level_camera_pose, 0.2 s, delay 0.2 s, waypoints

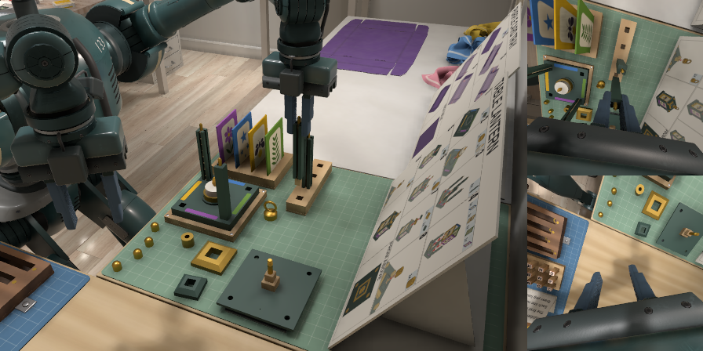R -224 361 443, 0 100 0, 98 0 20, 45. L 48 386 695, 0 100 0, 91 0 -42, 15. Base. Camera 563, -2 57 82, 100 3 0
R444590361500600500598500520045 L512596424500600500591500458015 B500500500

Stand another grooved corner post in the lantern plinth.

R444590361500600500598500520046 L493595429500600500591500459009
